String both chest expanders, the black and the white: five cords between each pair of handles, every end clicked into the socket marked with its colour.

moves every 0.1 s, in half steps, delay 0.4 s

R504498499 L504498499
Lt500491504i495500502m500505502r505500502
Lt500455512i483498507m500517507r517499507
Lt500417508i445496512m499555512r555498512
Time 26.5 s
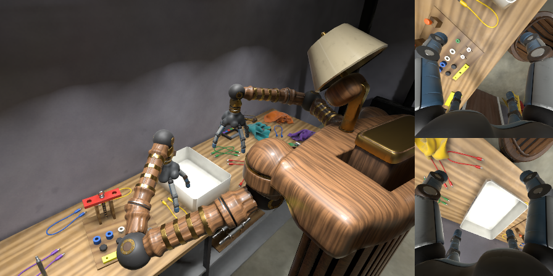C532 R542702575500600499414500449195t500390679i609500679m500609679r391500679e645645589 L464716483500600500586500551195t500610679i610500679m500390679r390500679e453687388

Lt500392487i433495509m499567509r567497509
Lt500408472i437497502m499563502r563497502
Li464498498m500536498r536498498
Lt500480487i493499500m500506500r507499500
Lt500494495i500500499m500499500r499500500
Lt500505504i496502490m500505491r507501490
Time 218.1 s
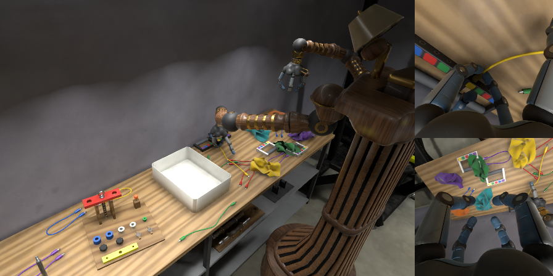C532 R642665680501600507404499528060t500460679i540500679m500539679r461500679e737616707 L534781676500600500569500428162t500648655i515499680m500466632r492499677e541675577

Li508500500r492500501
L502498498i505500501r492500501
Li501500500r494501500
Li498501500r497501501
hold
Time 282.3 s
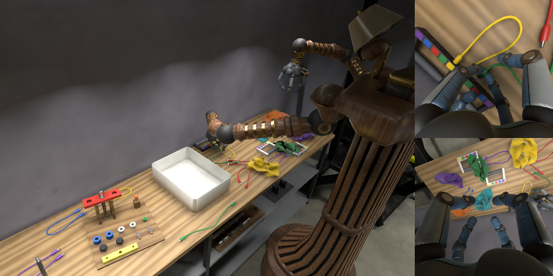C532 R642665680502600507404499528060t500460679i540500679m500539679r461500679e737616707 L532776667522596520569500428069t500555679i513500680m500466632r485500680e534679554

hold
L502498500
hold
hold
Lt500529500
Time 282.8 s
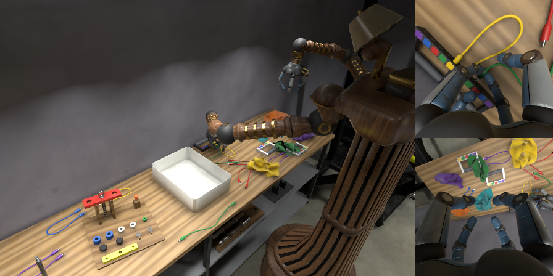C532 R642665679501600507404499528060t500460679i540500679m500539679r461500679e737616707 L532776667521596520569500428069t500555679i513500680m500466632r485500680e534679554

Lt500528500
Lt500529499
Lt500529495
Lt500529493
Lt500527491
Lt500519493
Lt500513496
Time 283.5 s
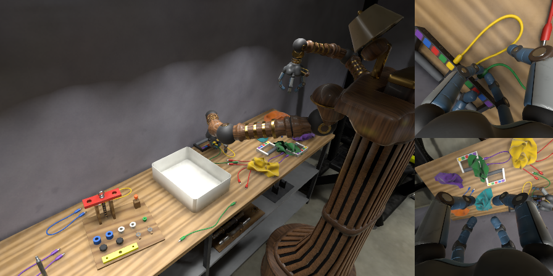C532 R642665679501600507404499528060t500460679i540500679m500539679r461500679e737616707 L532776667521596520569500428097t500583679i513500680m500466632r485500680e534679554

Lt500509497
hold
hold
Lt500489509
Lt500505499
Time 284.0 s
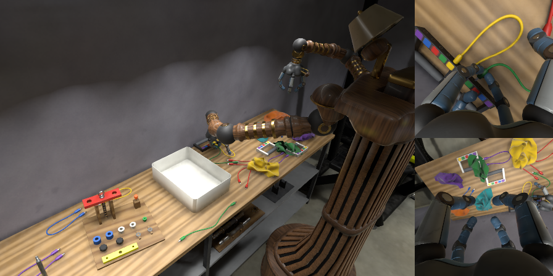C532 R642665679501600507404499528060t500460679i540500679m500539679r461500679e737616707 L532776667521596520569500428135t500621669i513500680m500466632r485500680e534679554

Lt500511495
Lt500519489
Lt500513492
Lt500510494
Lt500509494
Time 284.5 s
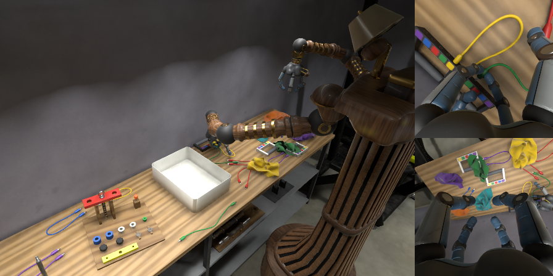C532 R642665679501600507404499528060t500460679i540500679m500539679r461500679e737616707 L532776667521596520569500428138t500624670i513500680m500466632r485500680e534679554

Lt500508494
hold
hold
L497506505495500497500
L494514511493500493500
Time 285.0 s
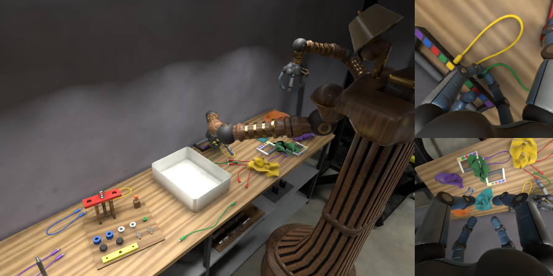C532 R642665679501600507404499528060t500460679i540500679m500539679r461500679e737616707 L532776667521596520569500428160t500646657i513500680m500466632r485500680e534679554

L492518515493500491500
L490516516493500493500
L492508511
L493502507
L496498503
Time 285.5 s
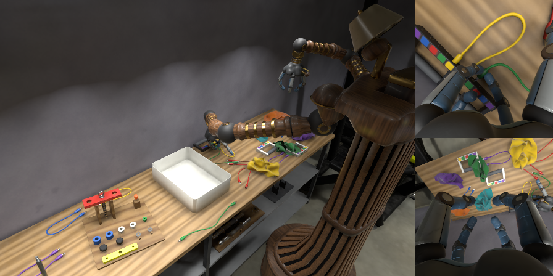C532 R642665679501600507404499528060t500460679i540500679m500539679r461500679e737616707 L531778669525595517569495428163t500649655i513500680m500466632r485500680e536680558

Li488500493r512500493
Li492499496r507499496
Lr508499496
Li508500501r492500501
hold
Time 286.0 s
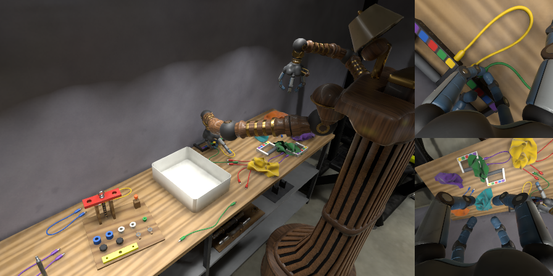C532 R642665679501600507404499528060t500460679i540500679m500539679r461500679e737616707 L528780672527595515569491428163t500649655i508501678m500466632r490501677e539681566

hold
L502500498500502500500i508499501r492500500
Li504499500r498499500
L504496499i504499500r500499500
Li502499501
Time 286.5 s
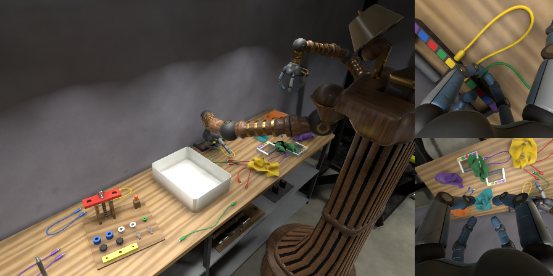C532 R642665679501600507404499528060t500460679i540500679m500539679r461500679e737616707 L528780672527595515569492428163t500649655i514501678m500466632r484501678e539681566

Lr502500500
Li499500502
Li497500501
Li496500501
Li497500500
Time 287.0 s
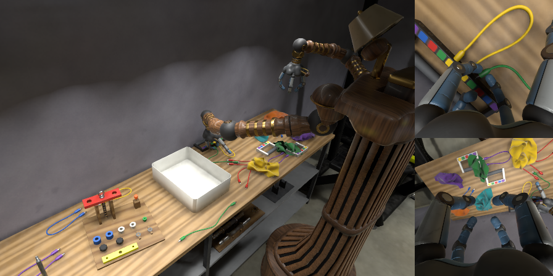C532 R642665679501600507404499528060t500460679i540500679m500539679r461500679e737616707 L529780672527595514568491427163t500649655i518500678m500466632r481500678e539681566

Li499500499
L502496498i503500499
L502486498i508500501
L502472498500502500500i504500500
L500462502499518508500i501500500
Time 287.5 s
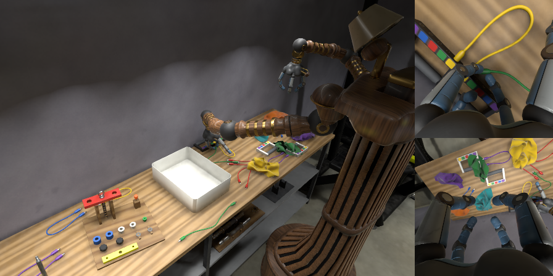C532 R642665679501600507404499528060t500460679i540500679m500539679r461500679e737616707 L529780672527595514568491427163t500649655i515500680m500466632r482500678e539681566

L499458506498538516500i498500499r500500501e500460538
L501468510497554523500i498500500e505458550
L502480512496564527500e512464553
L501486510496564529500
L499486508498558527500
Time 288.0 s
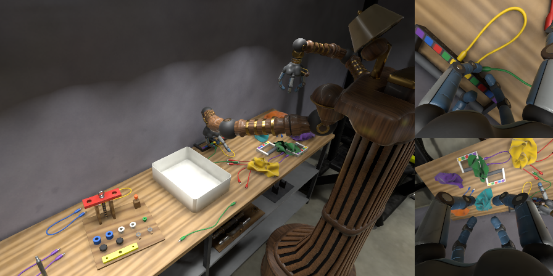C532 R642665679502600507404499528060t500460679i540500679m500539679r461500679e737616707 L528774672525596512561494421163t500649655i519500679m500466632r482500678e538679566

L501490504497544519500
L502492502498526510500
L502496500499512506500
hold
hold
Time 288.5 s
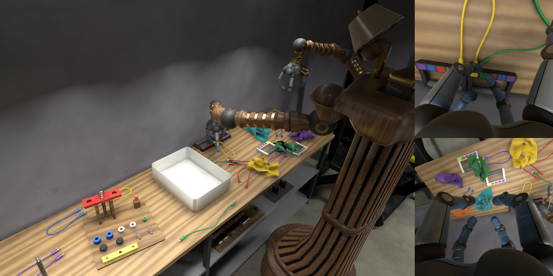C532 R642665679501600507404499528060t500460679i540500679m500539679r461500679e737616707 L527770675504600501509500400163t500649655i518500679m500466632r482500679e538669574

hold
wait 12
L505508493
L508520487
L510532482e504514499
L511538480502498500500
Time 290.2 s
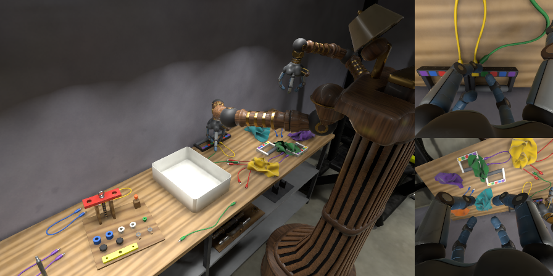C532 R642665679501600507404499528060t500460679i540500679m500539679r461500679e737616707 L527769675500600500500500400163t500649655i517500679m500466632r482500679e539667576

L508536487
L505530493500500500500
L504522497
L504518497
L502514498r498498501
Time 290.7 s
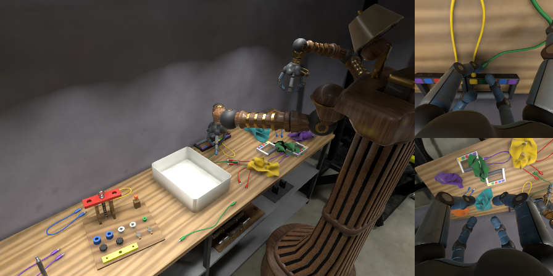C532 R642665679501600507404499528060t500460679i540500679m500539679r461500679e737616707 L529776672500600500501500400163t500649655i517500679m500466632r482500679e538670574

Lr496496502
Li501499501r494494503
Li502499501r492492503
Li491499498r510494497
Li490499497r510493497
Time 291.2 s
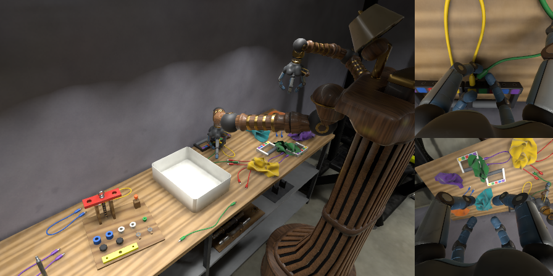C532 R642665679501600507404499528060t500460679i540500679m500539679r461500679e737616707 L530782671500600500501500400163t500649655i517500678m500466632r485502678e540674574

Lr509494497
Li493499497
L500506500
Li493499497r507496497
hold
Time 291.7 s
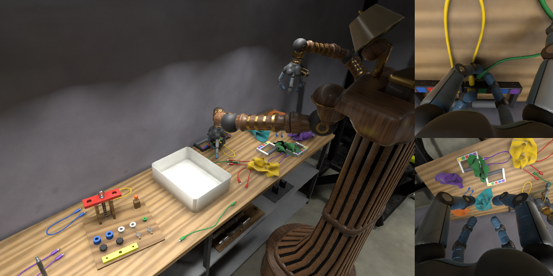C532 R642665679501600507404499528060t500460679i540500679m500539679r461500679e737616707 L529782671500600500501500400163t500649655i515500679m500466632r486500679e540674574

hold
Li494499498
hold
hold
L500504500
L500500500
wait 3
L501492494
L502482488500498500500
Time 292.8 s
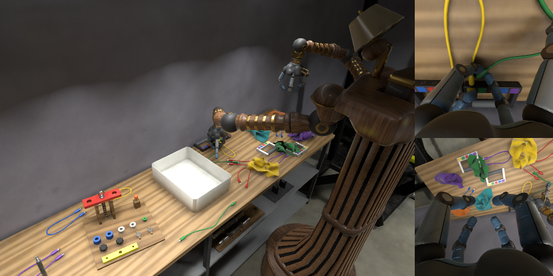C532 R642665679501600507404499528060t500460679i540500679m500539679r461500679e737616707 L529782671500600500501500400163t500649655i515500680m500466632r487500679e540673574

L502476486502490498500i493500497r507498497
L504478485503482493500i494500498r506497498e492494485
L504486489504476489500e496502486
L505492495504472489500e501512490
L504496497504468489500e501516490
L504498497506468487500
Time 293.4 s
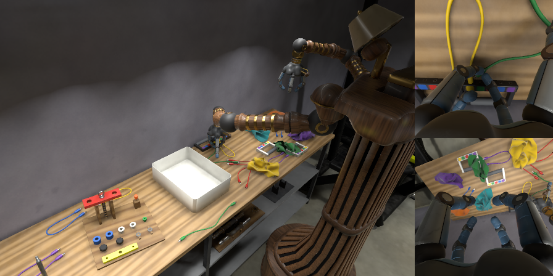C532 R642665680501600507404499528060t500460679i540500679m500539679r461500679e737616707 L529779669501600500504500400163t500649655i511499678m500466632r492496677e538672571

L504498497506470487500
L503496495504470489500
L506496497504468489500
L506496497506468489500e500514484
L506498497506470489500
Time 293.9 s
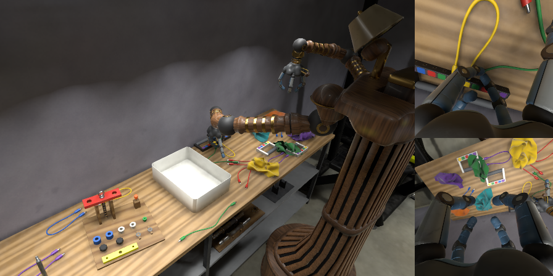C532 R642665679501600507404499528060t500460679i540500679m500539679r461500679e737616707 L531777668510599507532503405163t500649655i509499678m500466632r493493677e536674565

L506498497506470487500
L506498497504474489500
L504496497503482493500
L502498498502490498500
hold
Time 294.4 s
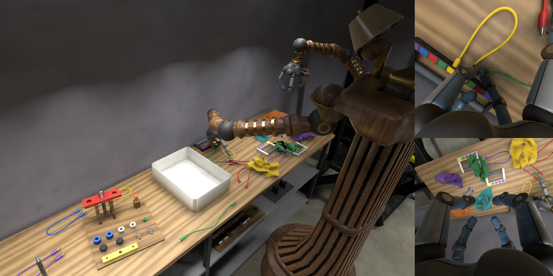C532 R642665679501600507404499528060t500460679i540500679m500539679r461500679e737616707 L532776668517597515559502419163t500649655i509499678m500466632r493493677e535677558

hold
hold
hold
hold
hold
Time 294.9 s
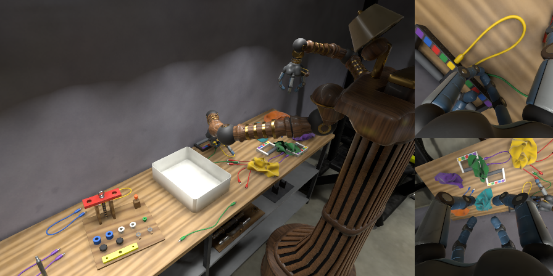C532 R642665679501600507404499528060t500460679i540500679m500539679r461500679e737616707 L532776668520596521571500429163t500649655i509499678m500466632r493493677e535680554

Li508501501r492507502
hold
Li508501501r492506501
Li506501500r492502501
hold
Li502500500
Lr498500500
hold
Lr499500500
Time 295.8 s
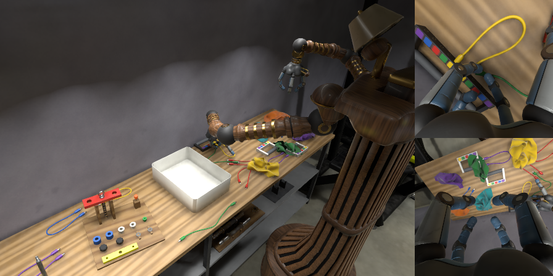C532 R642665679501600507404499528060t500460679i540500679m500539679r461500679e737616707 L532776668520596521571500429163t500649655i518500679m500466632r484500679e535680554

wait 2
L500494502498508502500
L499492504499518506500
L497490508497524508500e504482538
L496488511496530511500e505476548
L496486513494532513500
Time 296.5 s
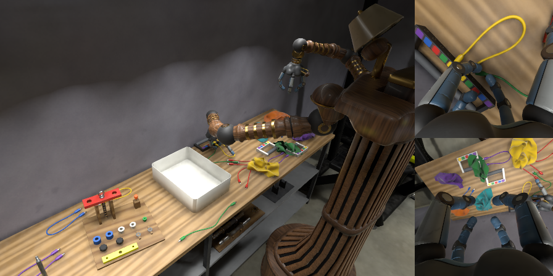C532 R642665679501600507404499528060t500460679i540500679m500539679r461500679e737616707 L532776668520596520570500428163t500649655i520500679m500466632r480500679e535680554

L494486511494532513500
L496488511496532511500
L496488511496532513500
L496486511496532513500
L498486510494530513500
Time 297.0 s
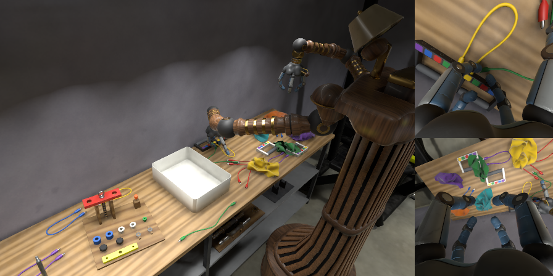C532 R642665679501600507404499528060t500460679i540500679m500539679r461500679e737616707 L530774671515598512548503412163t500649655i520500679m500466632r480500679e535675562

L495490509494530513500e514482540
L496490511496532511500e514480538
L497488508498526510500
L499492506497518508500
L498494502499510504500
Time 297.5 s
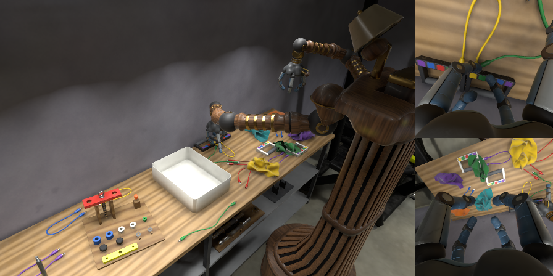C532 R642665679502600507404499528060t500460679i540500679m500539679r461500679e737616707 L528771674507600504519502402163t500649655i520500679m500466632r480500679e537671571

hold
hold
hold
hold
hold
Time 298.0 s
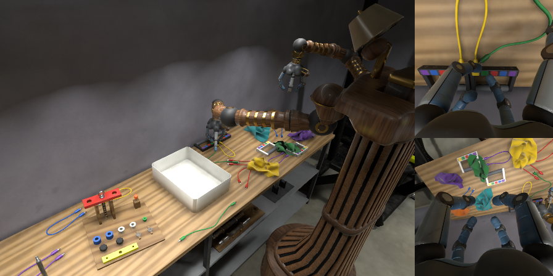C532 R642665679501600507404499528060t500460679i540500679m500539679r461500679e737616707 L527769676500600501500501400163t500649655i520500679m500466632r480500679e539667576

hold
Li498500500r502500500
hold
Li498500500
hold
Lr501500500
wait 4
L505508491498502500500
L510518486498504500500
L513530482500504500500
L513538478500504502500
L510538482500504500500
